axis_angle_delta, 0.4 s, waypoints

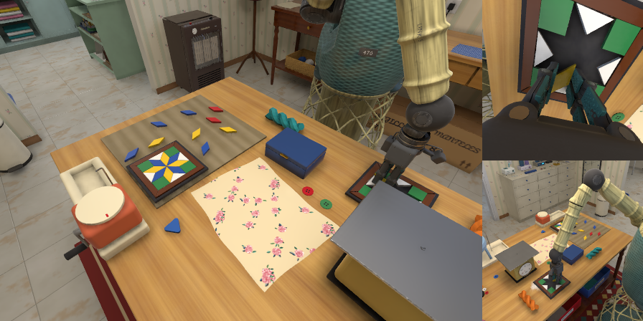R 604 139 37, 0 0 -100, 91 -41 0, 26. Base. Camera 1185 -67 577, -64 -29 -71, -40 92 -1

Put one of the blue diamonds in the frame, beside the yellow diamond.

position: -0.1 -0.1 -0.1; rotation: -0.24 0.04 0.97 0.6; gripper: 4.1
base: 0.1 0.0 0.0
